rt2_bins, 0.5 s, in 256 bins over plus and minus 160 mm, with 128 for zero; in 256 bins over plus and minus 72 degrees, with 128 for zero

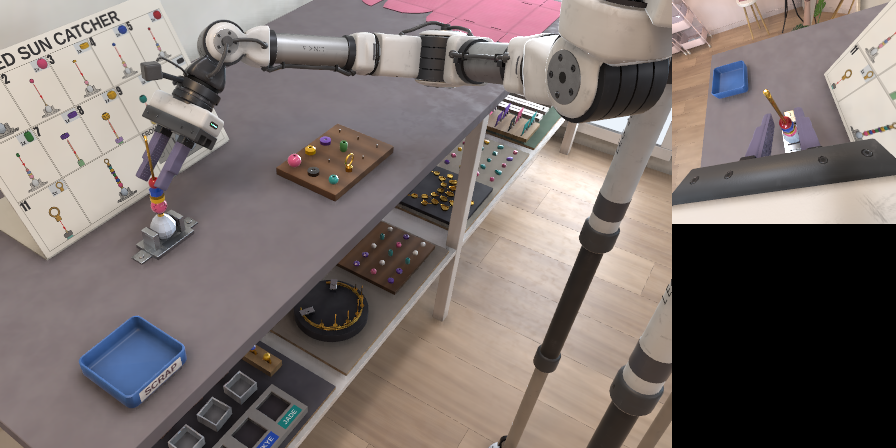R 823 -4 128, 33 67 -67, 89 -45 -1, 30. Camera 448 711 696, 10 -75 -65, -99 -16 3

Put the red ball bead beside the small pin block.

0 128 127 127 128 128 128 249
